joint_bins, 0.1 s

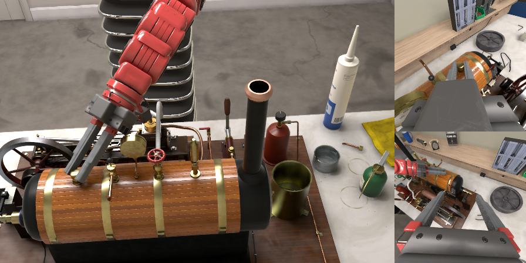R joints 64 25 -32 14 21 -33 156, 750 -206 1315, 60 51 -62, 54 -83 -16, 80. L joints 33 24 -22 5 19 -15 -36, 879 33 1168, 72 -48 -50, -55 -84 1, 16. Torso joints 841. Camera 1370 285 1782, -69 -5 -72, -5 100 -3

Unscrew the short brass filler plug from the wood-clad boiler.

128 128 128 128 128 128 128 255 131 127 121 128 85 130 174 1 128
